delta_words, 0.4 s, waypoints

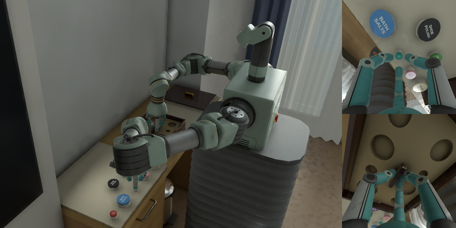R -24 918 1354, -2 100 1, 91 2 -41, 4, tips 0 -15 146, 4 5 146, -7 5 145. L -91 921 998, 0 100 0, -92 0 40, 29, tips 0 23 147, 19 -11 146, -19 -11 147. Base. Camera 985, 3 52 85, 100 -5 0

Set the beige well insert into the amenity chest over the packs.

R down 7 close 4t500510495i489492492m510493493 L right 0 open 1t500500499i500500500m500500500 B500500500
